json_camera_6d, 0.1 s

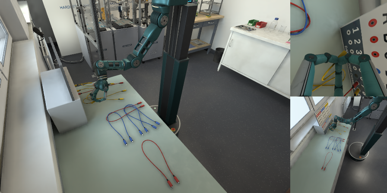R -343 32 1066, -44 90 8, -90 -43 -7, 1, tips 0 -10 137, 5 3 134, -9 5 138. Base. Camera 792, 2 -76 -64
{"arm": {"position": [-0.343, 0.032, 1.066], "rotation": [0.026, 0.101, -0.994, -0.899, -0.433, -0.068], "gripper": 0.001, "thumb": [0.000, -0.010, 0.137], "index": [0.005, 0.003, 0.134], "middle": [-0.009, 0.005, 0.138]}, "base": [0.000, 0.000, 0.000]}

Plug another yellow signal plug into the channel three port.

{"arm": {"position": [-0.368, 0.047, 1.070], "rotation": [-0.207, 0.086, -0.975, -0.820, -0.559, 0.125], "gripper": 0.000, "thumb": [0.000, 0.002, 0.129], "index": [-0.005, -0.003, 0.126], "middle": [0.007, -0.003, 0.125]}, "base": [0.000, 0.000, 0.000]}
